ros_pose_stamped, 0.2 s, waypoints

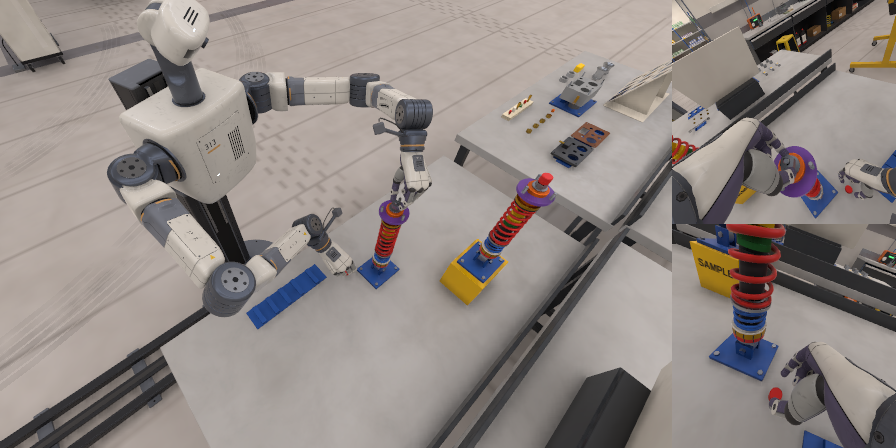R 517 34 56, 12 32 -94, 94 -34 1, 21, tips 15 22 124, 15 72 125, 6 43 74, -10 40 66, -21 39 60. L 611 103 371, -17 -20 -97, -79 61 1, 8, tips 15 -31 124, 15 -63 125, 7 -45 63, -10 -43 56, -22 -42 51. Base. Camera 721 -455 987, -28 54 -80, 87 49 3
right_pose: {position: {x: 0.5172, y: 0.0344, z: 0.0564}, orientation: {x: -0.807, y: -0.565, z: -0.145, w: 0.098}}
right_gripper: {position: 0.0210}
right_thumb: {thumb_x: 0.0151, thumb_y: 0.0216, thumb_z: 0.1244}
right_index: {index_x: 0.0154, index_y: 0.0720, index_z: 0.1251}
right_middle: {middle_x: 0.0062, middle_y: 0.0432, middle_z: 0.0745}
right_ring: {ring_x: -0.0101, ring_y: 0.0398, ring_z: 0.0664}
right_little: {little_x: -0.0215, little_y: 0.0390, little_z: 0.0597}
left_pose: {position: {x: 0.6112, y: 0.1026, z: 0.3708}, orientation: {x: 0.437, y: -0.890, z: 0.052, w: 0.119}}
left_gripper: {position: 0.0077}
left_thumb: {thumb_x: 0.0153, thumb_y: -0.0314, thumb_z: 0.1239}
left_index: {index_x: 0.0151, index_y: -0.0634, index_z: 0.1253}
left_middle: {middle_x: 0.0066, middle_y: -0.0447, middle_z: 0.0634}
left_ring: {ring_x: -0.0100, ring_y: -0.0431, ring_z: 0.0564}
left_little: {little_x: -0.0220, little_y: -0.0415, little_z: 0.0513}
base: {forward: 0.0000, left: 0.0000, turn_left: 0.000}

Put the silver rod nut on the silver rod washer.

right_pose: {position: {x: 0.5173, y: 0.0340, z: 0.0568}, orientation: {x: -0.806, y: -0.564, z: -0.145, w: 0.102}}
right_gripper: {position: 0.0214}
right_thumb: {thumb_x: 0.0152, thumb_y: 0.0207, thumb_z: 0.1244}
right_index: {index_x: 0.0152, index_y: 0.0721, index_z: 0.1250}
right_middle: {middle_x: 0.0061, middle_y: 0.0434, middle_z: 0.0736}
right_ring: {ring_x: -0.0103, ring_y: 0.0400, ring_z: 0.0660}
right_little: {little_x: -0.0207, little_y: 0.0391, little_z: 0.0599}
left_pose: {position: {x: 0.6113, y: 0.1012, z: 0.3708}, orientation: {x: 0.204, y: -0.970, z: 0.025, w: 0.127}}
left_gripper: {position: 0.0000}
left_thumb: {thumb_x: 0.0155, thumb_y: -0.0431, thumb_z: 0.1200}
left_index: {index_x: 0.0171, index_y: -0.0495, index_z: 0.1212}
left_middle: {middle_x: 0.0065, middle_y: -0.0447, middle_z: 0.0633}
left_ring: {ring_x: -0.0101, ring_y: -0.0433, ring_z: 0.0560}
left_little: {little_x: -0.0216, little_y: -0.0415, little_z: 0.0516}
base: {forward: 0.0000, left: 0.0000, turn_left: 0.001}
